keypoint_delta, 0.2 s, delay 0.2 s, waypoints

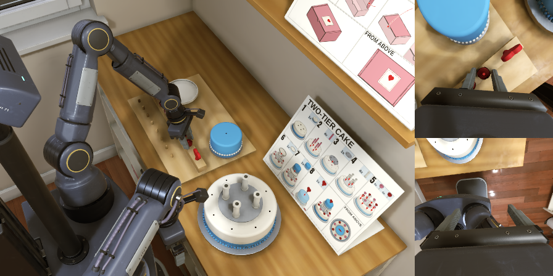R -101 906 416, 0 100 0, 47 0 -88, 110. L -83 1179 919, 22 97 -6, -30 1 -95, 36. Base. Camera 1238, -1 78 62, 100 1 0

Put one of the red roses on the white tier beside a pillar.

R500500500500500499500500499 L501500500500499504496500496 B500500500
